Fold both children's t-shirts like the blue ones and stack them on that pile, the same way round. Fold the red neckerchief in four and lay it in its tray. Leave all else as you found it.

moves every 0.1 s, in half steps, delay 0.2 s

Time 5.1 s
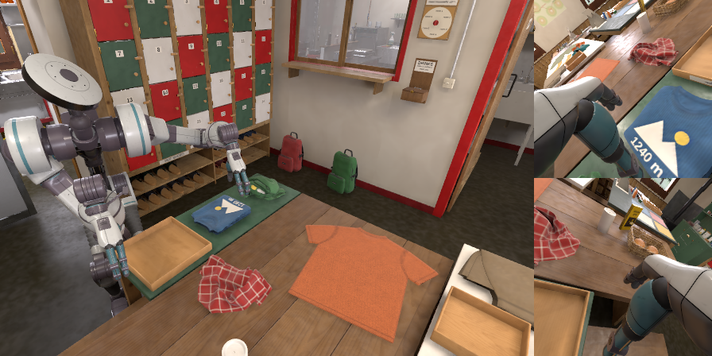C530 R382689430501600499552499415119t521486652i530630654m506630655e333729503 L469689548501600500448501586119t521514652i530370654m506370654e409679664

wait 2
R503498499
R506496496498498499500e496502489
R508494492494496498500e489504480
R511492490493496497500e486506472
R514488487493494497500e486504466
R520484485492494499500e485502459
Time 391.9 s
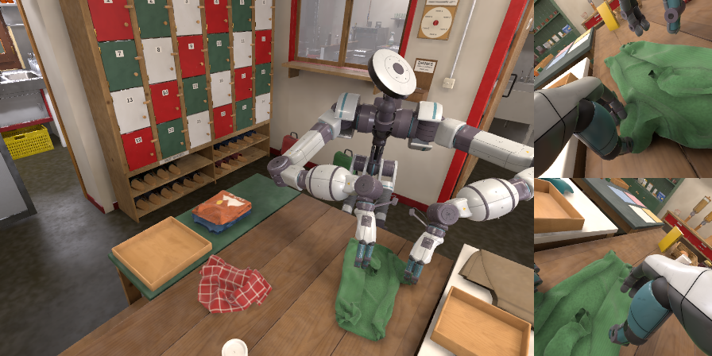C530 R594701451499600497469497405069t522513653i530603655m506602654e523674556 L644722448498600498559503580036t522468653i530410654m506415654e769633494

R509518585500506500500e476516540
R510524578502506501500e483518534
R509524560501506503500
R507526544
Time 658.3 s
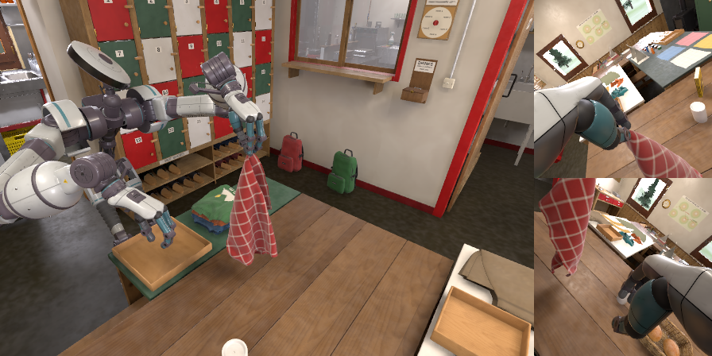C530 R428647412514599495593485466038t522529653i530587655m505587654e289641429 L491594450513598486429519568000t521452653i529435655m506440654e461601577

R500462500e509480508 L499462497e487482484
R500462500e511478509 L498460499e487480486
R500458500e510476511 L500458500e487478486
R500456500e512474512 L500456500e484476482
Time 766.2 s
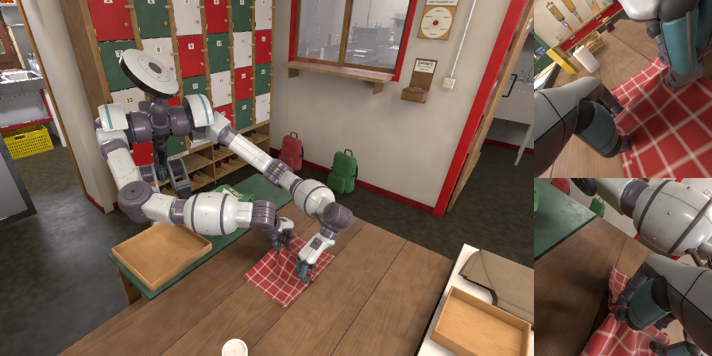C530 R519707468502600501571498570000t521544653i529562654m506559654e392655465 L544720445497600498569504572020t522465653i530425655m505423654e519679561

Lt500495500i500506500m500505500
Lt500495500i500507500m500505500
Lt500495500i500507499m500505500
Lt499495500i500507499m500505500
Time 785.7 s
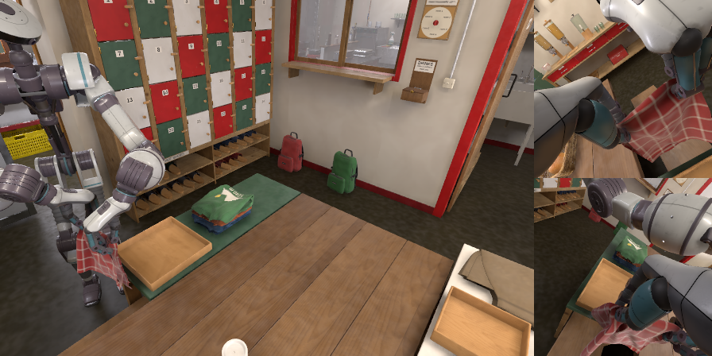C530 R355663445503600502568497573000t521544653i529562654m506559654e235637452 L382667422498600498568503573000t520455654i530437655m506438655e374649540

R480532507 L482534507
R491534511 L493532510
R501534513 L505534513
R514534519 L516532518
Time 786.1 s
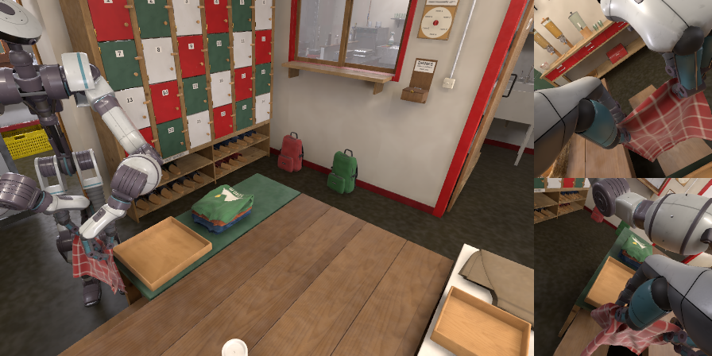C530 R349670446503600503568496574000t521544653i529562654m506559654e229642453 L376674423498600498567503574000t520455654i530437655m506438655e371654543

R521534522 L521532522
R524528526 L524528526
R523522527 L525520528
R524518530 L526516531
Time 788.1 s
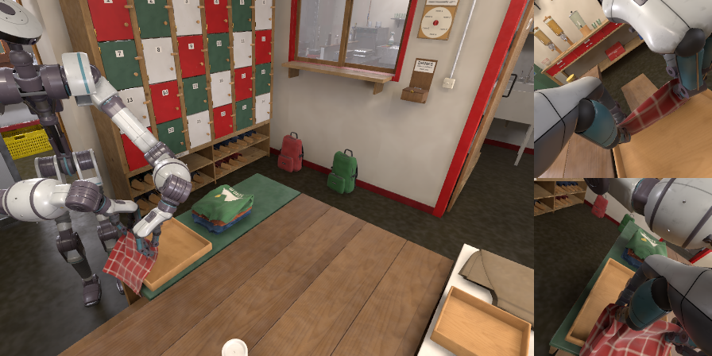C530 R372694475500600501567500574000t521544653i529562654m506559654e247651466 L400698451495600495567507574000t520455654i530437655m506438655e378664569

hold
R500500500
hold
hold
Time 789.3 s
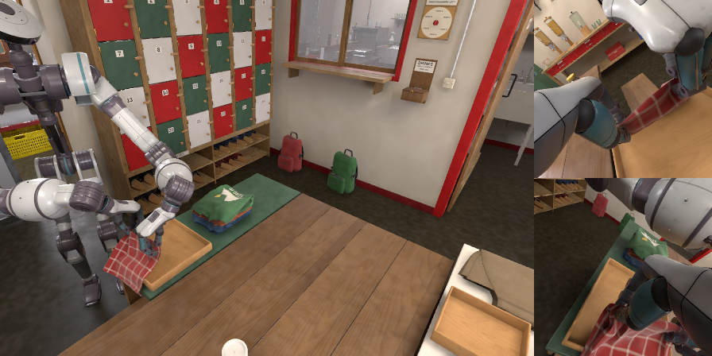C530 R374696476500600500567500574000t521544653i529562654m506559654e248652467 L401700453495600494567507574000t520455654i530437655m506438655e378664571

R522518525 L523518523499500502500
R522520525 L523516523
R522522525497500501500 L522518525497500501500
R521520527 L520520524497500501500
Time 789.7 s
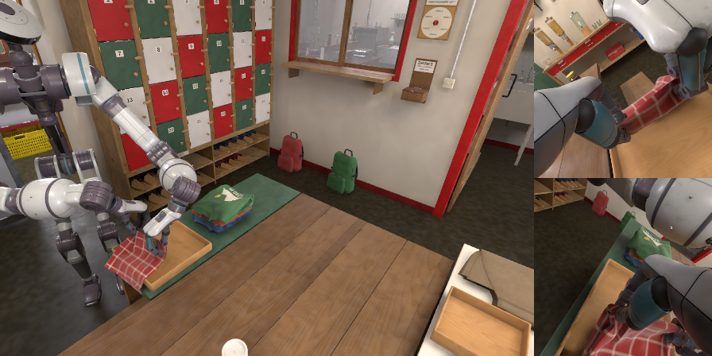C530 R378699481499600499567501574000t521544653i529562654m506559654e252653470 L406703458494600494567508574000t520455654i530437655m506438655e379665574

R520520524 L522520525
R522520525497502501500e519498511 L522516525499500502500
R522520525e520486500 L522516525
R520520524e518478493 L522518525497500501500
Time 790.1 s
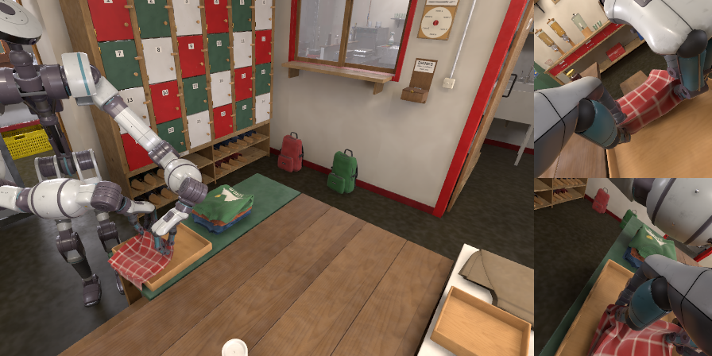C530 R382704486499600498567503574000t521544653i529562654m506559654e257654474 L410707463494600492567510573000t520455654i530437655m506438655e379665578

R520520524e518476493 L520520524
R519520526500500500500e522476494 L520520524
R520520524e523474497 L521516522499502502500
R520522524e525476498 L522516525
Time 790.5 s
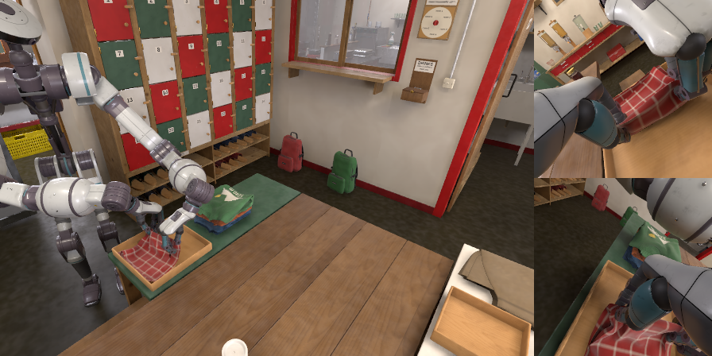C530 R387708491498600496568504573000t521544653i529562654m506559654e261650473 L414711468493599491567511573000t520455654i530437655m506438655e380666582

R520520524498500499500e524476500 L522516525
R519522526e528478501 L521518527
R520518524500500500500e527478503 L522514525
R517516521e524484506 L521512522
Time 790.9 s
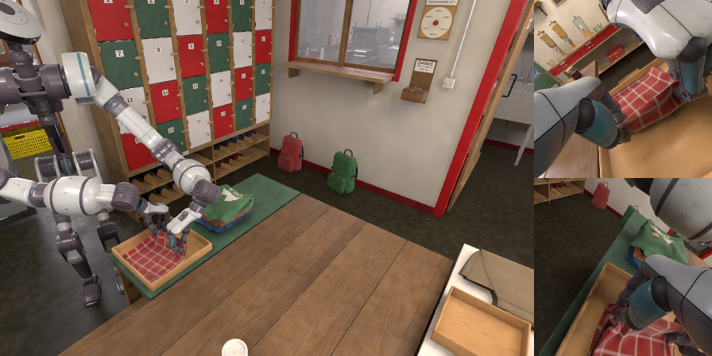C530 R391713497497600495568505573000t521544653i529562654m506559654e266645473 L419715473492599491568512573000t520455654i530437655m506438655e380665584

R516512518e518490508 L514510517
R510508511 L510504511
R504506506 L506504507
hold
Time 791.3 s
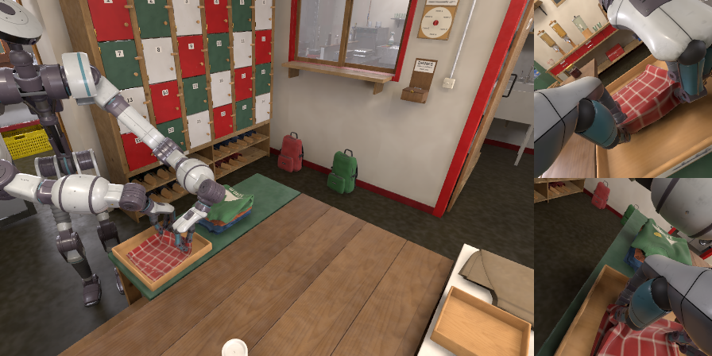C530 R395716501497600495568505574000t521544653i529562654m506559654e271641474 L423717477492599491568512573000t520455654i530437655m506438655e381665587

R501500503
hold
hold
hold
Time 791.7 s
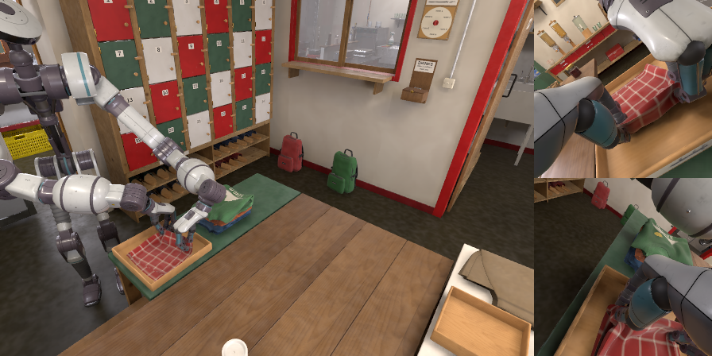C530 R395716501497600496568505573000t521544653i529562654m506559654e272641475 L423717478492599491568512573000t520455654i530437655m506438655e382665587

hold
Rt502517495i500489496m500497498 Lt503480493m500505497
Rt501507497i501499499m500507500 Lt502490496i499502498m499496499
Rt500491500i501517502m500523503 L502500501t501509499i500484501m499482501
Rt500481500i501528500m500526501 Lt501521500i500474500m500477501
Rt500477501i500527500m500526501 Lt501524500i500475500m500474500
Rt500486500i500516499 Lt500516500i500484499m500484499
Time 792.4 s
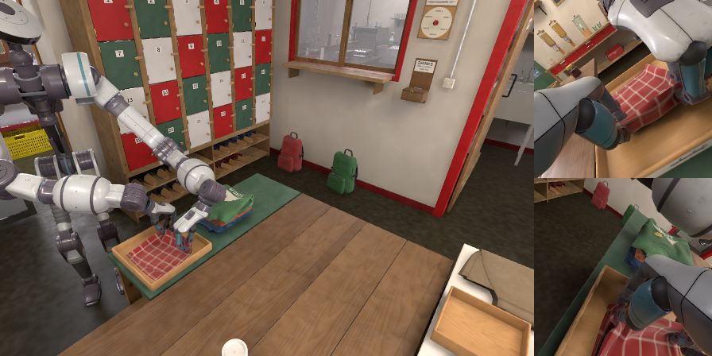C530 R395717501497600496568505573001t521545652i530566655m506566654e272641475 L423717478492599491568512573000t521454653i530434655m505433654e382665587

Rm500507500 Lt500506499m500492499
Rt500499500 Lt500501500
hold
hold
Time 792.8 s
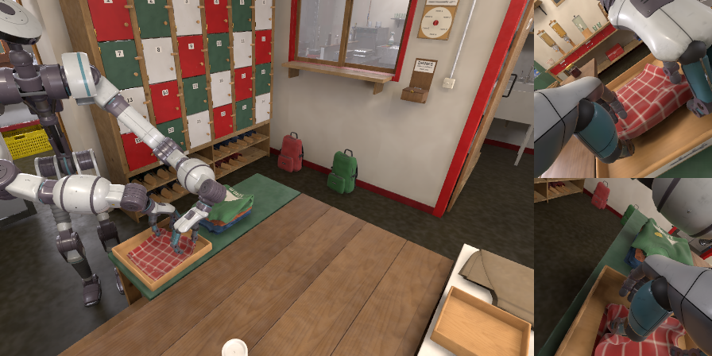C530 R395717501497600496568505573047t521524653i530592655m506592655e272641475 L423717478492599491568512573047t521476653i530409655m505408654e382665587

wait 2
R502500501 L502500501499498502500
R501502503
R501502503 L501500503
R501502503 L501500503
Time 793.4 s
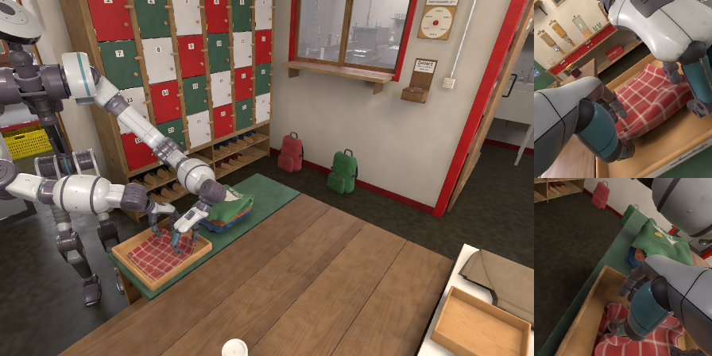C530 R395717501497600496568505573048t521524653i530592655m506591655e272641475 L423717478492599491568512573048t521476653i530408655m506408654e382665587

hold
R503500503 L502502501
L503502503
R501502503
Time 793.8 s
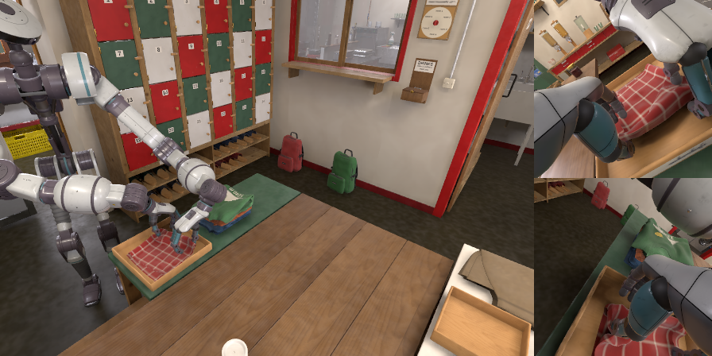C530 R396717502497600496568505573048t521524653i530592655m506591655e272641475 L423717478491599490567513573048t521476653i530408655m506408654e382665587

R502502501
R502502501 L502502501
R501500503 L501502503
L501500503
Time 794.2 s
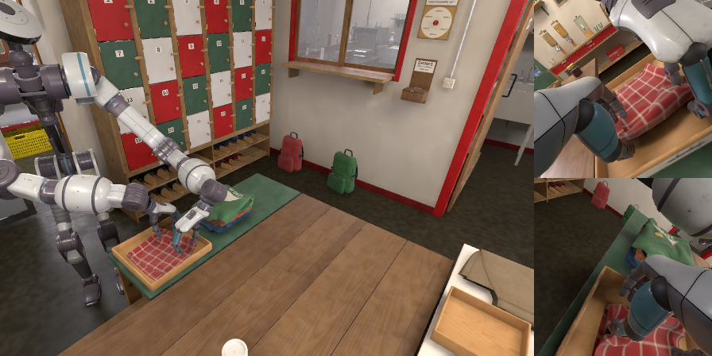C530 R396717502497600496568505573048t521524653i530592655m506591655e273641476 L424717479491599490567513573048t521476653i530408655m506408654e382665588

R502502501 L501500503
L502500501
R502500501501500503500
R500498500 L502496501
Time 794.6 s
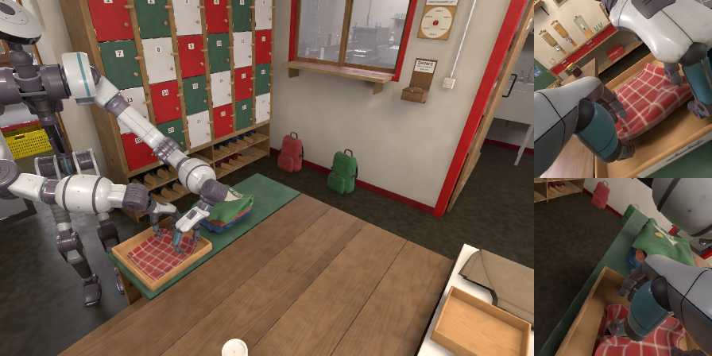C530 R396717503497600495568505573048t521524653i530592655m506591655e273641476 L424718479491599490567513573048t521476653i530408655m506408654e382665588

R501492503501500498500 L501492503501500498500
R501486503 L503486503
R503480503503500497500 L503480503503500497500
R503474503 L503472503
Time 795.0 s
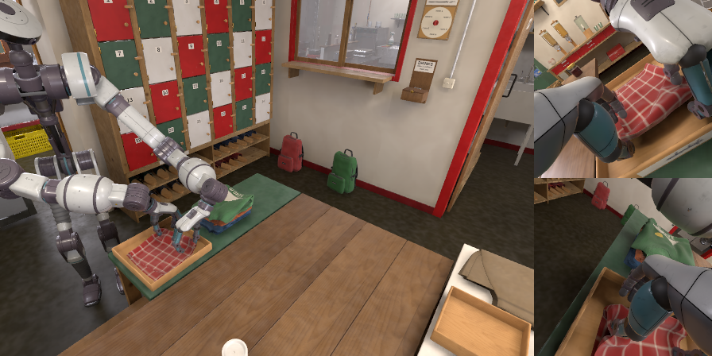C530 R397717503496600496568505573048t521524653i530592655m506591655e273641476 L424717479491599490567513573048t521476653i530408655m506408654e382665588

R503472503503500497500 L503470503503500497500
R502468501503500497500e496488485 L501468503503500497500
R500468500503500497500e496474479 L498468499
R498468499e498466475 L499468497503500499500
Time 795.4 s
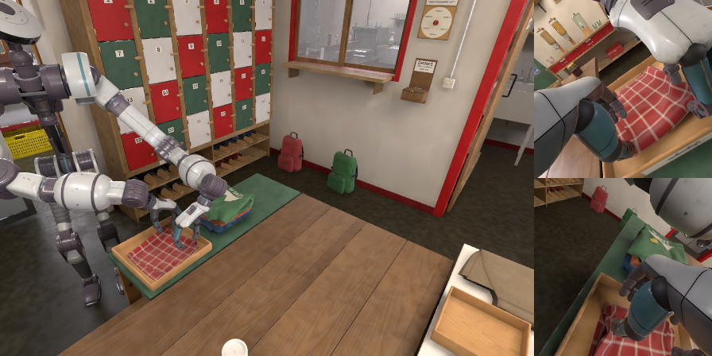C530 R397712504498600498568503574048t521524653i530592655m506591655e272640475 L425713480493599492567510574048t521476653i530408655m506408654e384663589

R498470495503500497500e496474479 L500468496503500497500
R496472494 L497470497
R495470496503500497500 L495470496503500499500
R495470496503500499500 L496472494503500499500
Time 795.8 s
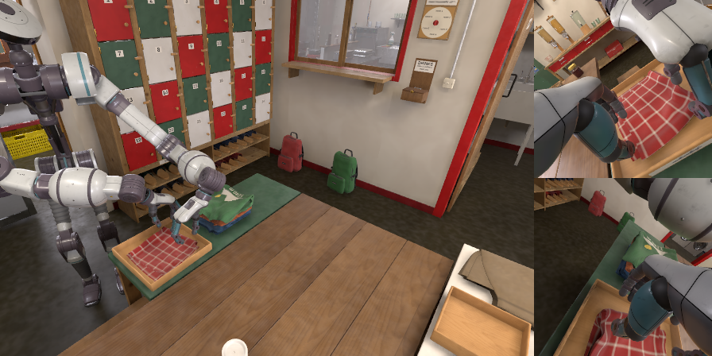C530 R397705504501600500568500574048t521524653i530592655m506591655e271635470 L425705480496600495567507574048t521476653i530408655m506408654e385661590

R496476494503500499500 L494476493503500499500
R496484494 L495484496
R497492497 L497490497
hold
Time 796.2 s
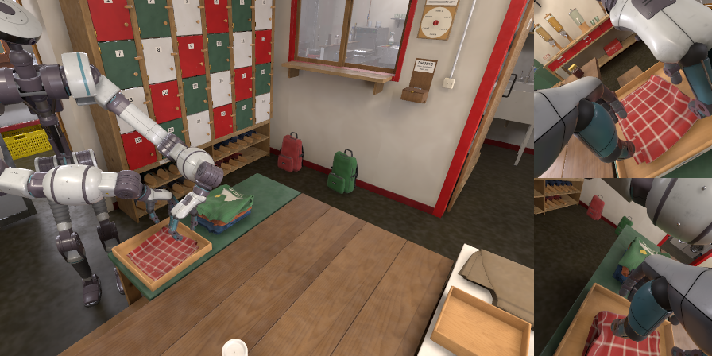C530 R396699503502600502568497574048t521524653i530592655m506591655e269633468 L424699479497600496567505574048t521476653i530408655m506408654e387660589

R500498500
hold
hold
R498504499
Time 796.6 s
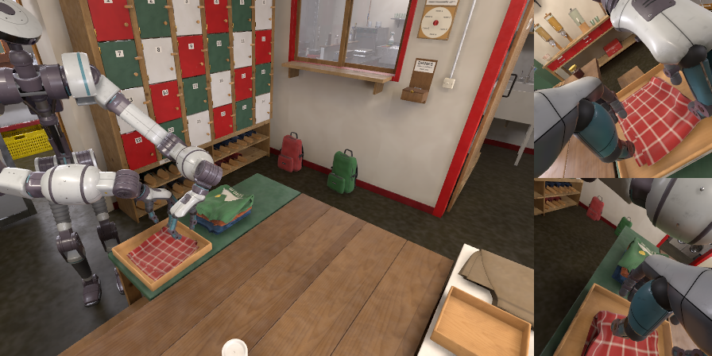C530 R396698502502600502568497574048t521524653i530592655m506591655e269633467 L424698479497600497567505574048t521476653i530408655m506408654e387660589

R497508497
R494514493
R493520491
R491526490499500502500
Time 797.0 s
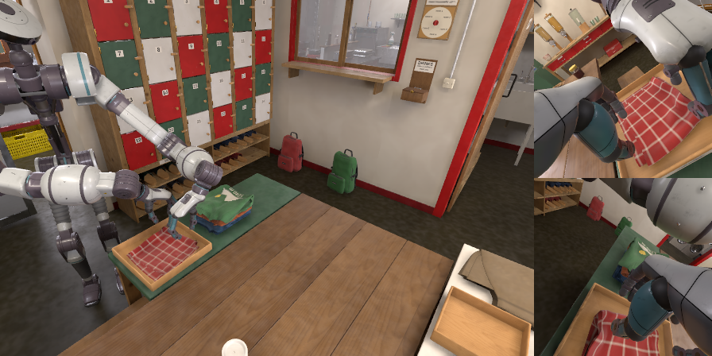C530 R396699502502600502568497574048t521524653i530592655m506591655e268633467 L424698479497600497567505574048t521476653i530408655m506408654e387660589

R491530490
R491532492499500502500
R492534492497500501500
R496532494497498501500e502506505
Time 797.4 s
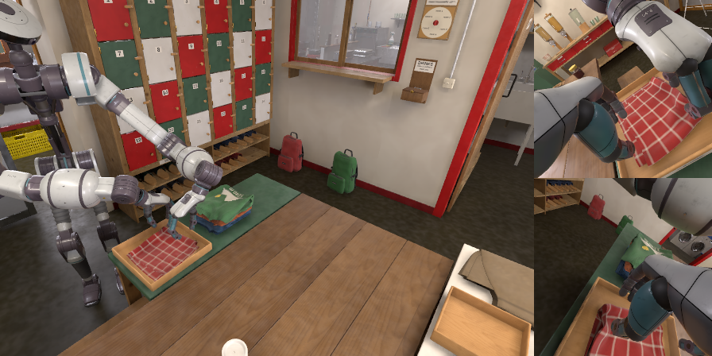C530 R394703500501600502568498574048t521524653i530592655m506591655e267636468 L424698479497600497567505574048t521476653i530408655m506408654e387660589

R497532497e504506506 L500498500
R497534497
R496534498
R498530499
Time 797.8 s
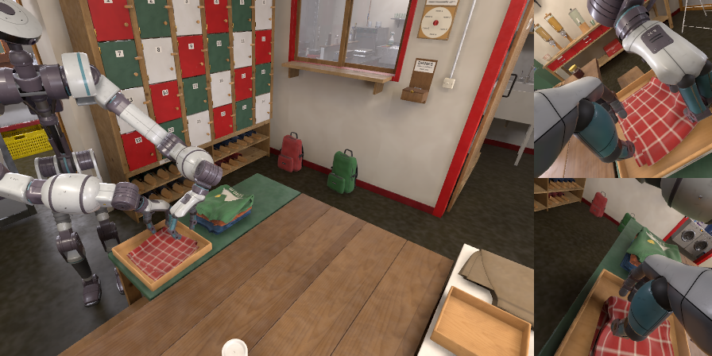C530 R393711498500600501567499574048t521524653i530592655m506591655e267638469 L424698479497600497567505574048t521476653i530408655m506408654e387660589

R498526499
R500518500
R500512500
R501506498
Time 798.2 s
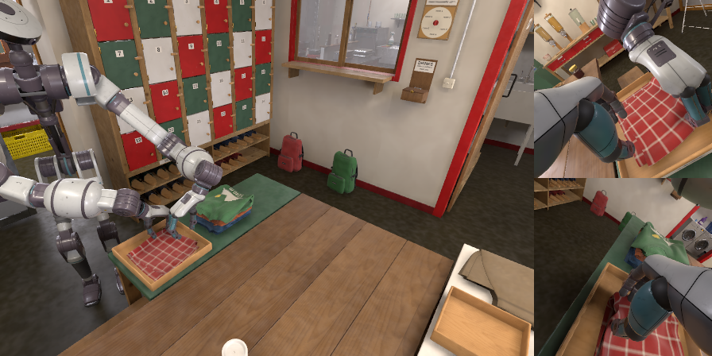C530 R392717498500600501567499574048t521524653i530592655m506591655e267641471 L424698479497600497567505574048t521476653i530408655m506408654e387660589

hold
hold
hold
R498502499t500497500i500503500m500504500
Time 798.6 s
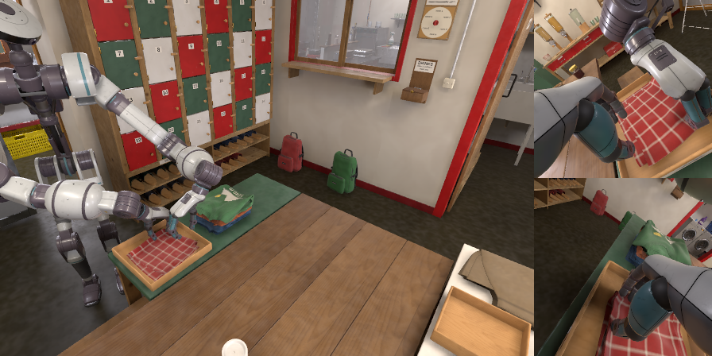C530 R392719498501600501567499574048t521524653i530592655m506591655e268642472 L424698479497600497567505574048t521476653i530408655m506408654e387660589

R498504499t500494500i500507500m500507500
R497506497t500491500i500511499m500509499
R497506497
R497504497t500496500i500503500m500503500
R497504497
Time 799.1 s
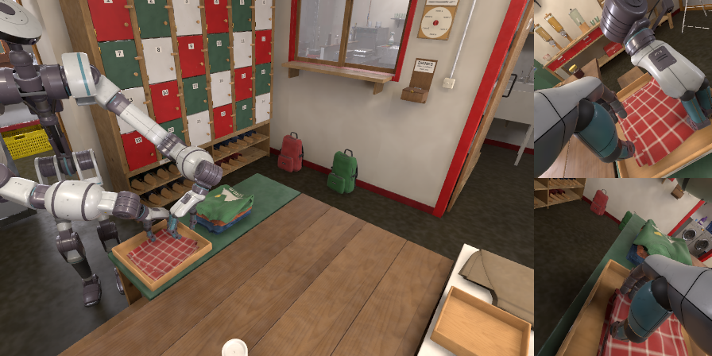C530 R392720498500600501567499574062t521517653i530601654m506599654e267642472 L424698479497600497567505574048t521476653i530408655m506408654e387660589

R497504497
R497504497i500499500
R497502497
R497502497t501499500
